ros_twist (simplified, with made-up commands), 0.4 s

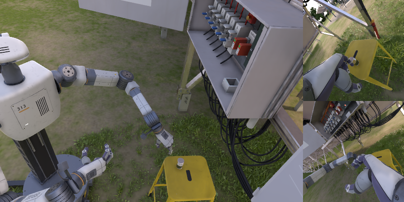R 489 34 1062, -68 68 -26, 71 71 0, 63, tips 15 8 125, 24 86 126, 6 85 125, -10 40 66, -21 39 60. L 624 395 773, -1 9 -100, -100 -4 0, 41, tips 15 -8 125, 15 -86 125, 6 -43 74, -10 -41 66, -22 -39 60. Base. Camera 914 -274 1796, -39 63 -67, 81 58 8

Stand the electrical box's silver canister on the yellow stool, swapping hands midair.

finished: true
